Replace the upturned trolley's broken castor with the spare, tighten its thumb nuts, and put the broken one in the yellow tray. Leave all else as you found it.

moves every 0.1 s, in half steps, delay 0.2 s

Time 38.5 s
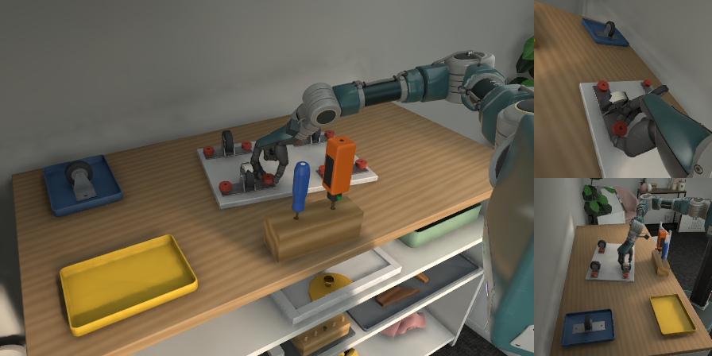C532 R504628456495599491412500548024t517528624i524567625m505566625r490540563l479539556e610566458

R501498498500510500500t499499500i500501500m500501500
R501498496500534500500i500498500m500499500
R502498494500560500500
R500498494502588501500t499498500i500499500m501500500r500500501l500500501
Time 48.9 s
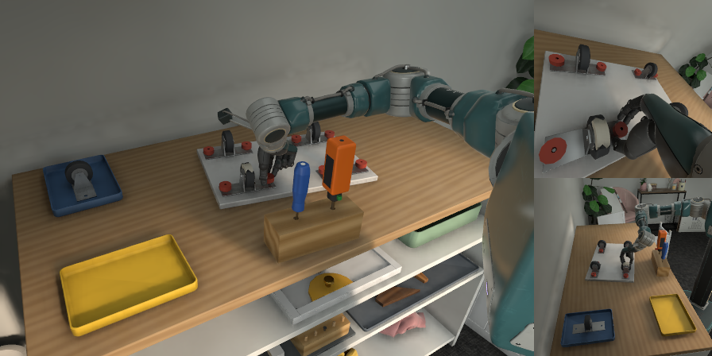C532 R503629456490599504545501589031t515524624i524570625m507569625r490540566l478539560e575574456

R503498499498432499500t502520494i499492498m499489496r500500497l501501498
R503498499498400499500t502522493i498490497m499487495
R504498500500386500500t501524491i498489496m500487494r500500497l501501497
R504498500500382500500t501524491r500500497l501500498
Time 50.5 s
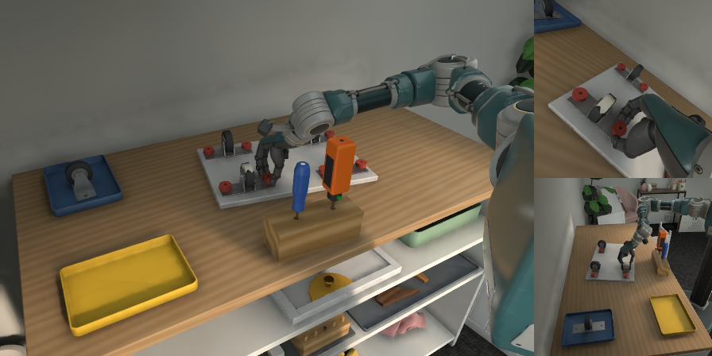C532 R504628456490599495459500591028t518526624i524569625m506569625r490540562l479540556e599569459

R497496497503608499500t497503501i500497501m500497501r500500504l500499503e401518479
R500500496501584498500e421504481
R500498496501538498500t498500500m500496500
R503498497501472498500t501517495i499493498m500493497r500501500e517482507
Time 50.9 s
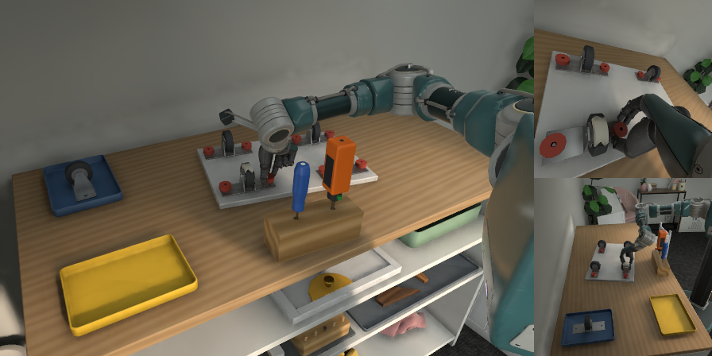C532 R503628456489599504541501591028t517526624i523568625m506569625r490540563l479540557e577574456

R505498498499420497500t504534485i498485494m499485493r500500497l501500497
R504498500498394499500t503533486i498485494
R504498500500386500500t501529489m500486495r500500497
R506496500500382500500t500527490i498487496m501487495r500500497l501500497
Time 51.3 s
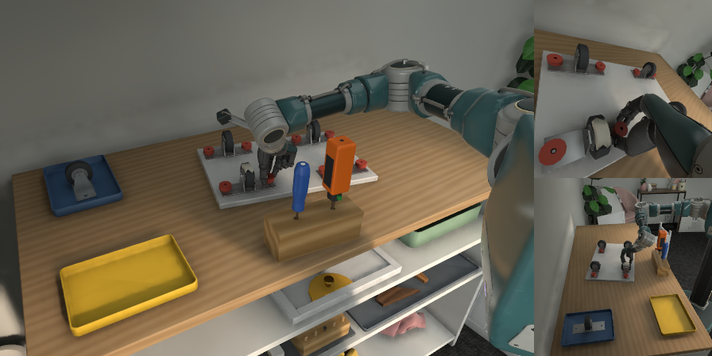C532 R503628456490599503531500595022t517529624i523565625m506566625r490541565l479539559e578571457

R504496501500386500500t499524491i498488497m501488496
R504498501499394502500t498520493i499491498m500491497r500500497
R504498501499404502500t498514496i499494498m500494498l500500499
R503496503499432502500t499505499i500498499m500497499r500501500l500500501
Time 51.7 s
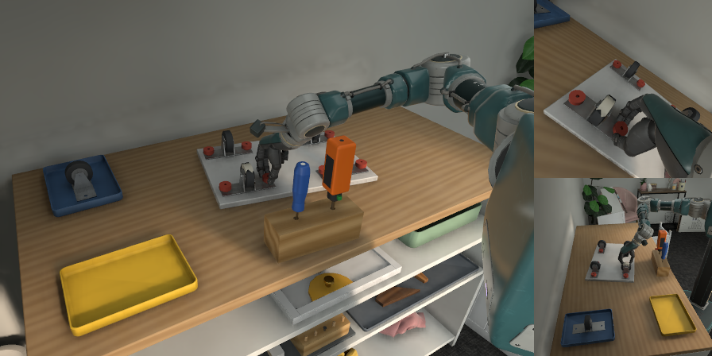C532 R503628456492600495450501586021t517530624i524565625m506566625r490540561l479539555e600568459

R501496503501460503500t500499500i499500500m500499500r500500502
R502498501501482503500t500499500i499500500m500501500
Rt500499500i500501500m500502500
Rt500498500i500502500m500503500
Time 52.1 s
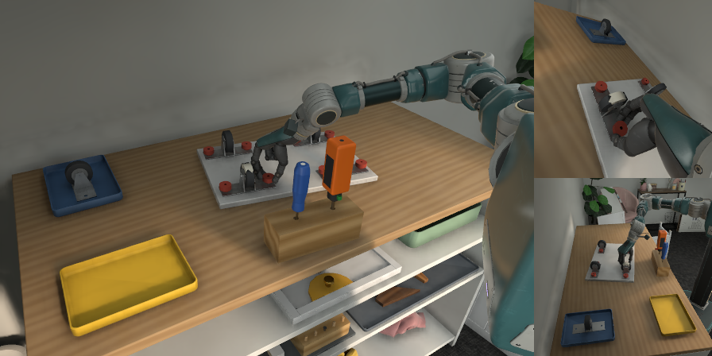C532 R504628456495599491413500550024t518528624i524567625m506567625r491541560l479539555e610566458

Ri500502499m500503499
R501498498500504500500t500498499i500502499m500501499
R501498498500520500500t500499500m500499500
R500498496500542500500t499498500
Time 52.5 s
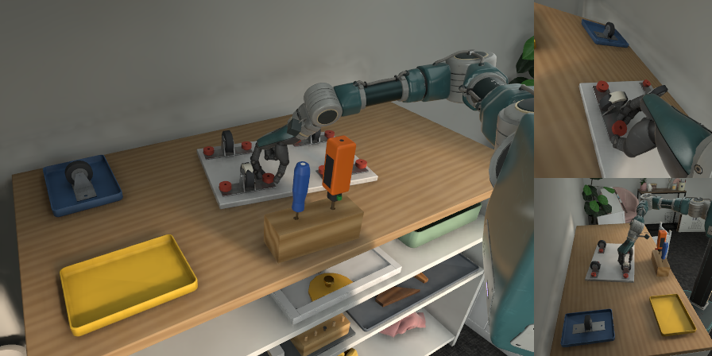C532 R504628457494599491412499548029t518526624i524569625m506570625r491540561l479539555e610566458

R500500494501570498500i500499501m500500501r500500502l500500502
R500500494501590498500t498498500i500500501e441510507
R498498495502598501500t498499500r499500503
R498496495502600501500l500500502e409514500
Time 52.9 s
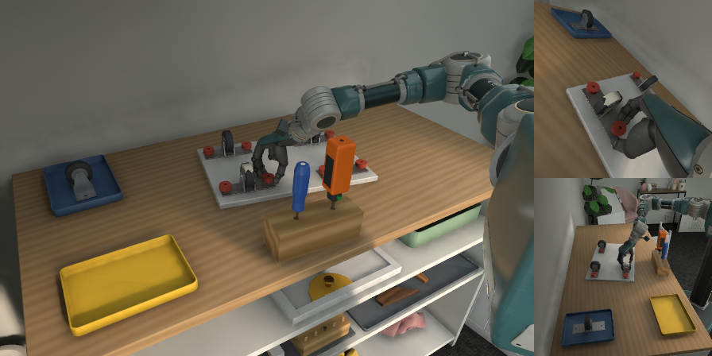C532 R504628457493599492431500572031t517524624i524570625m506569625r491540562l479539556e606567459

R500498496501602498500r500500502
R500498496501598498500t499502500i500497500m500497500r500500502l500500502e401514488
R500500496501580498500t500504500i500495500m500495500
R499498497503556499500t500504500
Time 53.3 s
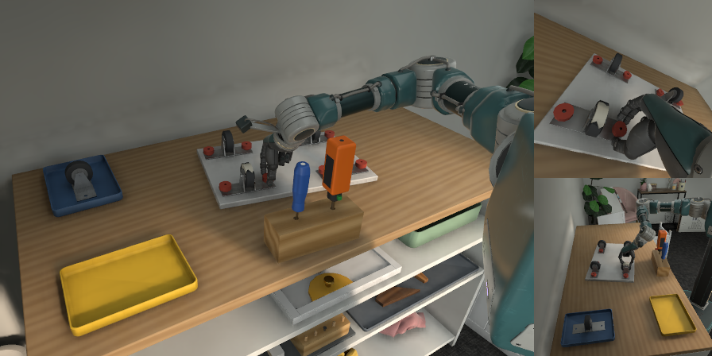C532 R503628456489599499498501600032t515523624i524570625m506570625r490540565l479539559e588570459

R501498496501512498500t500500501i500499500m500499500
R501498496501468498500t501510498i499496499m500495498r500500499l500500499
R503498497500432500500t502519494i498491497m499490496r500500497l501500497
R503498499498410499500t502519494
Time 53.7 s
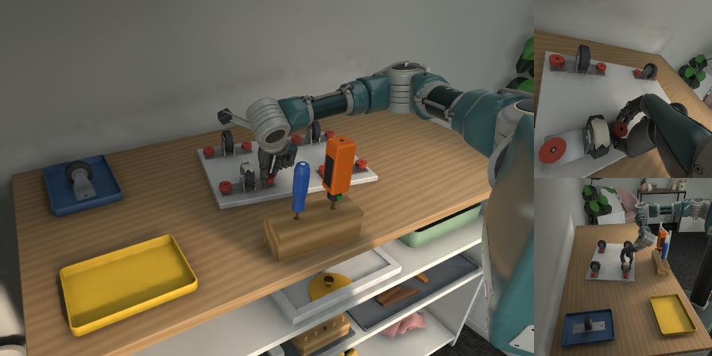C532 R503628456490599504536500593026t515526624i524566625m506567626r490540566l478539560e577572457

R503498499498400499500t500518494i499490497m500489496r500500497l501501497e600478510
R503498499500398500500t500519494i499489497r500500497l501501497
R503498499500398500500t500521493i499488497m500489496
R503498499499402502500t500516495i499491498m500491497l500500499
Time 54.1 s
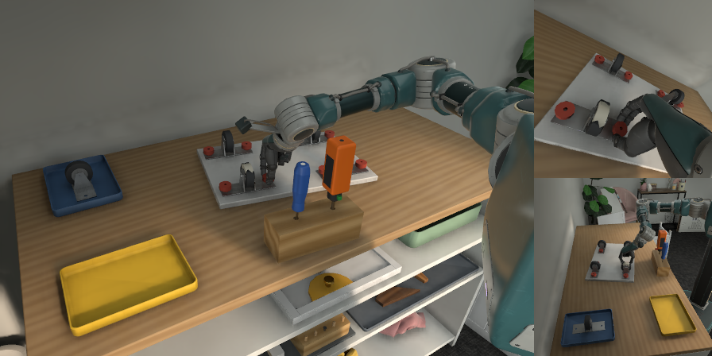C532 R503628456490599497476501597022t517529624i523565625m506566625r490540563l479539557e593569459

R502498501499418502500t500505499i499497499m500497499r500500501l500500501
R502498501499446502500t500499500i499501500m500501500
R503498499499492502500t500498500i499501500
R503498497500538500500t500498500i500502500m500502500r500500501
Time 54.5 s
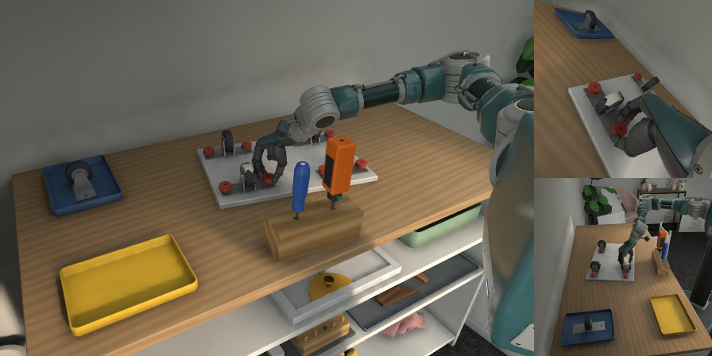C532 R504628456494600492420500560022t516529624i524566625m506566625r490540561l479540555e608566458

R502500494500576500500t500498500i500502500m500502500
R500500496500600500500
R498498495502614501500t500499500
R498498495503618499500m500501500l500500501e391524497
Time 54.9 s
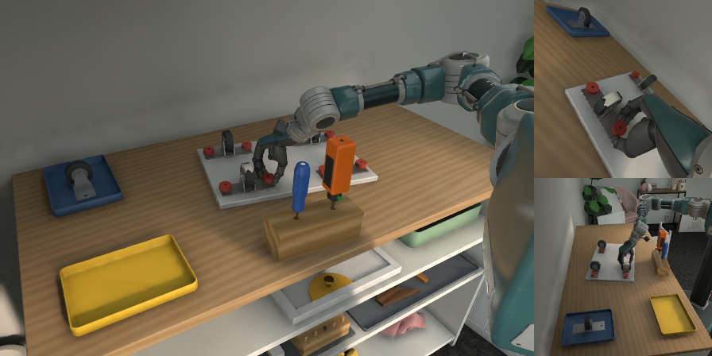C532 R504628456492599493433500575028t517526624i524569625m506569625r490540563l479540556e606567459

R497498497503618499500t499499500i500501500r500500502l500500502e386518489
R497498497501616498500t498501500i500498500m500498500r500500503l500499504
R498498495501596498500t499504499m500497499l500499503e413516480
R500500494501570498500t501522494i499489497m500489496r500501500l501500500e435496485
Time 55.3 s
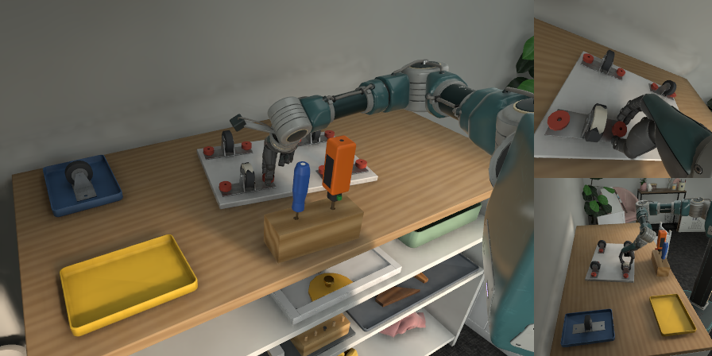C532 R503628456489599501512500599030t517525624i524569625m506570625r490540563l479540557e584572458

R501496496501538498500t500503500i500497500m500497500r500500501l501500500
R501496498501508498500t501514496i499493498m500492497r500500499l500500499
R503494499500494500500t503530488i498484495m499483493r500500497l500500498
R501494496500488500500t505540480i497480492m499479490
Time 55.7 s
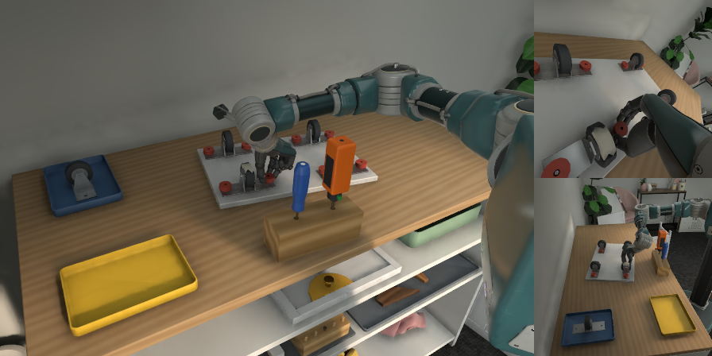C532 R503628456491599507561500579023t515529624i524566625m507568625r490540565l479539559e571573455

R501494496500476500500t504536484i498483494m499482492r500500497l501501497
R503492497500458500500t503533486r500500497
R505492498500434500500t502528489i498485495m499485494l501501498
R504492500500414500500t501522492i498489497m499488496r500500497l500500498e575476517
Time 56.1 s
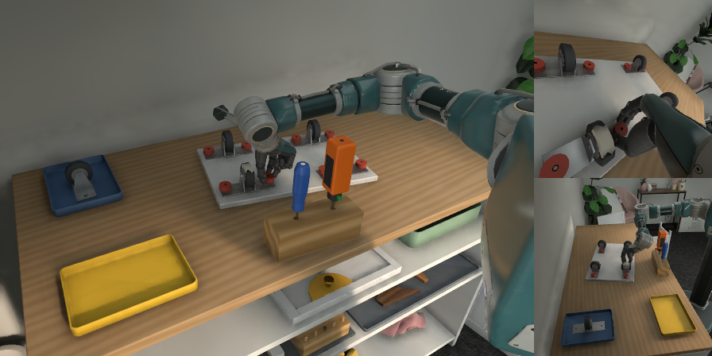C532 R503628456491599506553500585021t516530623i524565625m507566625r490540562l479539557e573572455

R504494500500400500500t499516495i498492498m499492497l500500498e595484515
R504494500500394500500t498511497i499495499m500494498r500501497l500500498
R504494500499394502500t498508498i499496499m500495498l500501498
R504494500499396502500t497506499i499497499m500497499
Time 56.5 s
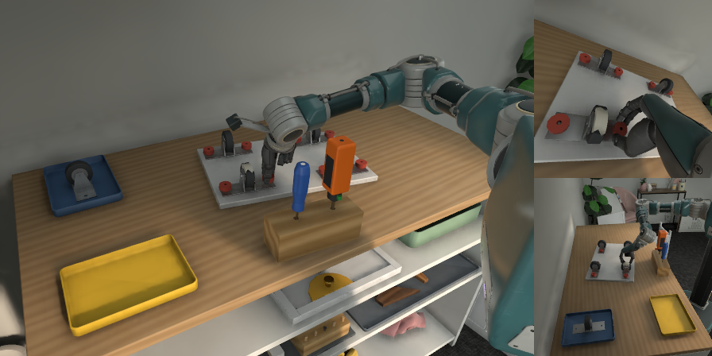C532 R503628456490599500497500600022t517529624i524565625m506566625r491540559l479540554e587569459

R504492500499408502500t497505499r499501499
R502492501499422502500t497507498i499495499m500495498r499502499
R502492501499444502500t498509497i499493498m500493497l500501499
R502494501499466502500t499511497
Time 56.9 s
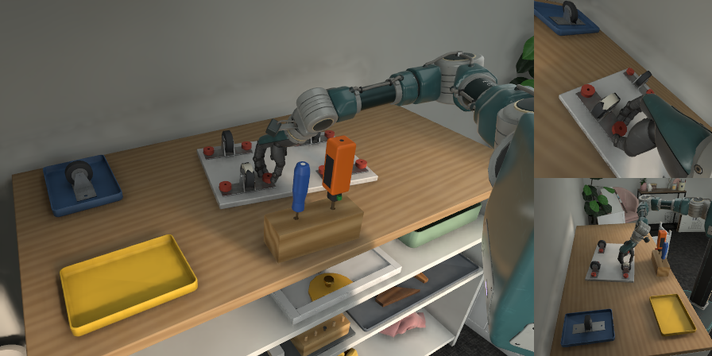C532 R504628456493599493430500571024t517528624i524567626m506567626r490541557l479541552e606567459

R502498501500484500500t501514496i499492498m500491497
Rt501519494i499491497m499490496
Rt502520493i499490497m499489496
Rt502520494
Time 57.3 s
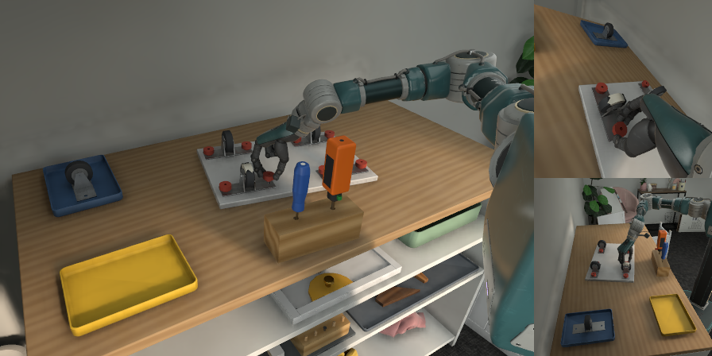C532 R504627456495599491412500548023t515528624i524565625m507567625r490543556l478542551e610566458

R502498501
R498484510
R492472525
R481476557t501517495i498492498m500491497r500500499
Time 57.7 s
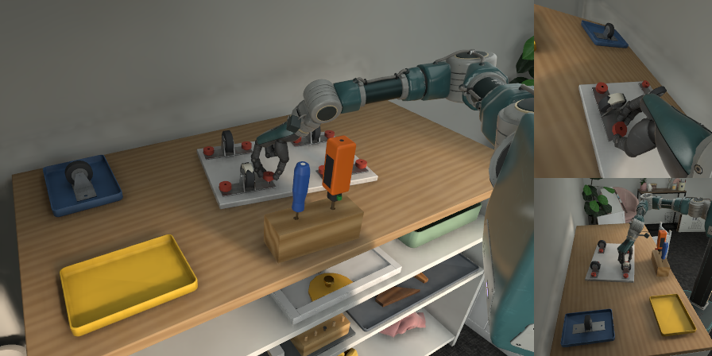C532 R504627457495599491412500548022t515529624i524565625m506567625r490543556l478542551e610566458

R472490579t501516495i498493498m500492497
R472506579t501515496e470498505
R478516565t501514496
R488524536i499493498m500493497
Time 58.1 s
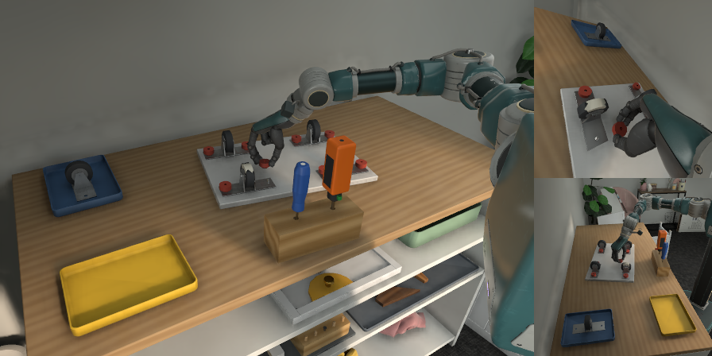C532 R500623468495599490412500548022t515529624i524565625m506566625r490543556l478542551e607566459

R497532512t501514496
R501524498
R501512496
Rt501516495m500492497
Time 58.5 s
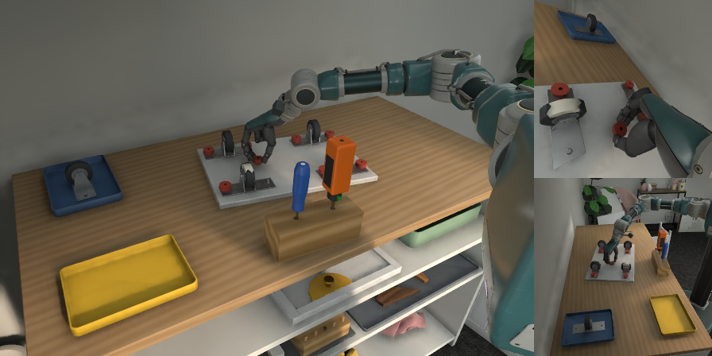C532 R497628478495599490412501548022t515528624i524565625m506566625r490543556l478542551e602566459

Rt501517495i499492498
Rt501518495m500491497
Rt501518494i499491498
Rt501515496i499493499m500493498
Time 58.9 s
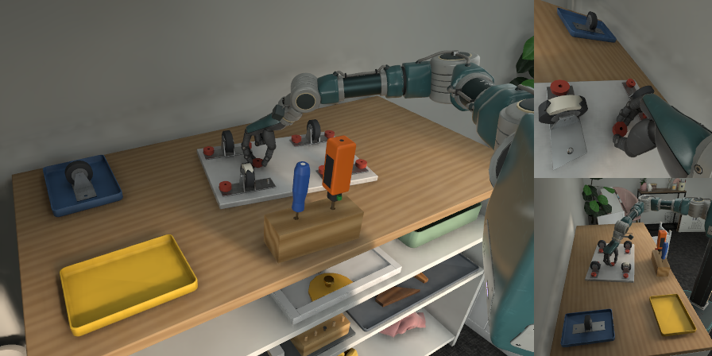C532 R497630477495599491412500548022t515529624i524565625m506566625r490543556l478542551e602567459

Rt500506498i499497499m500497499
Rt500499500i500501500m500501500
R501500496t500499500i500501500m500501500
R501494496t500498500i500502500m500502500
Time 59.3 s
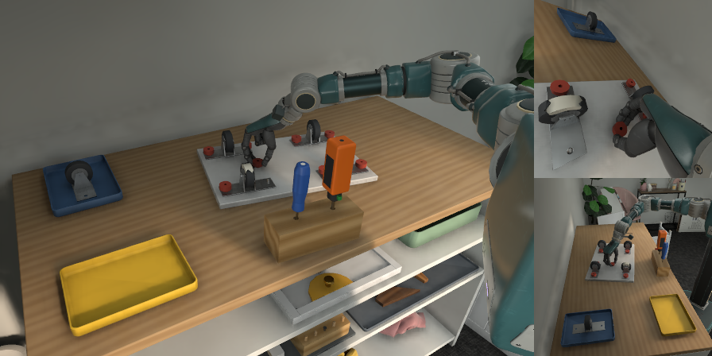C532 R497629477495599491412500548023t515528624i524565625m506567625r490543556l478542551e602567459

R501468498t500498500i500503500m500502500
R500436496t500495500i500505500m500505500r500500501l500500501
R492412482505500498500t500495500i500505500r500499504l501498503
R480408464510500496500l501497504
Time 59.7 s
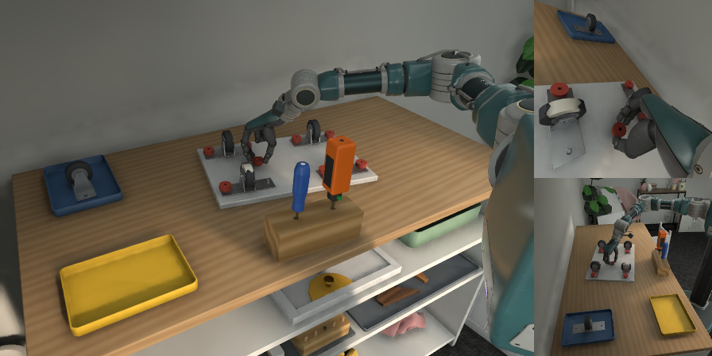C532 R497625478495599491412500548028t515525624i524568625m506569625r490543556l478542551e603566459

R459442436516498491500r500498507l500499503
R443482410522498487500m501500500r500500504l500499502e426490502
R439504404523500486500r500500504l500500502
R445506411522500487500r500500502
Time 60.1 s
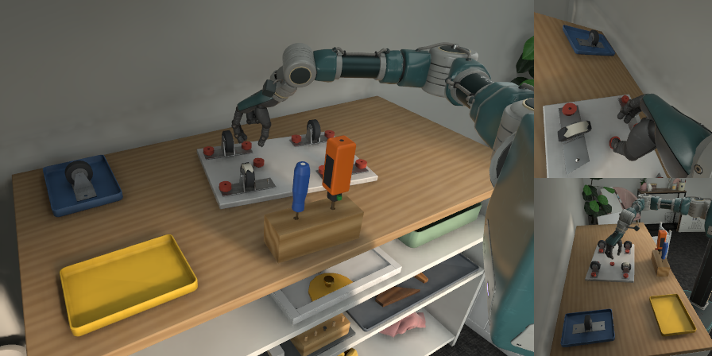C532 R491611468500600500412500548037t515521624i524572625m506573625r490541562l478540555e599564459

R458506427519500490500i499501500r500500502l500500502
R467504442516500493500
R481502462509500495500r500500502l500500502
R489502478503500497500r500499501
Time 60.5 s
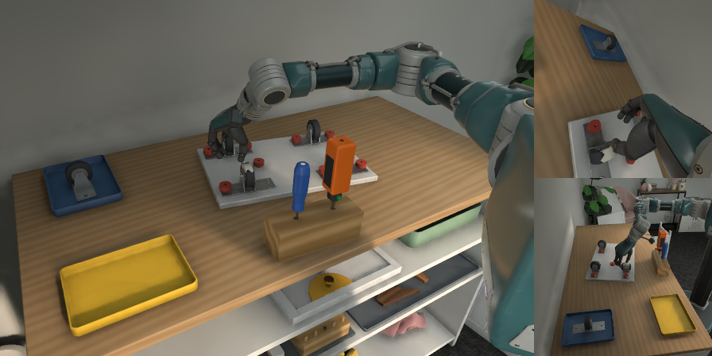C532 R480612451508599515412500548037t515521624i524573625m507573625r490541565l478539557e580563458

R497500492503500499500r500499501l501500502
R500500496
hold
R500498496
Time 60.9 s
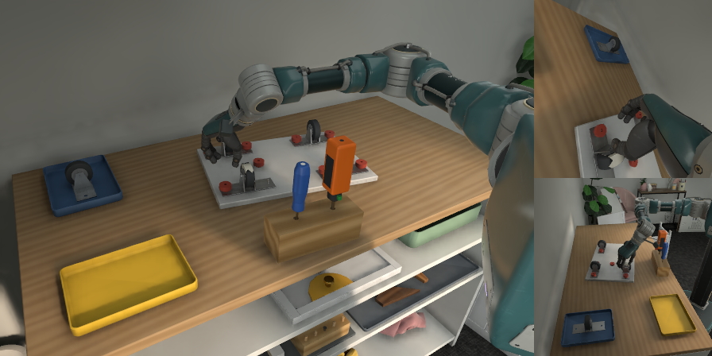C532 R478613448510598518412500548037t515521624i523573625m507573625r490540566l479539559e574563456

hold
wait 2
R500506496500520500500t500501500i500499500
R500514496500540500500t501508499i500496499m500497499r500500498l500500499e463498490
R497520497502556501500t500503500i500498500m500499500r500500499l500499500
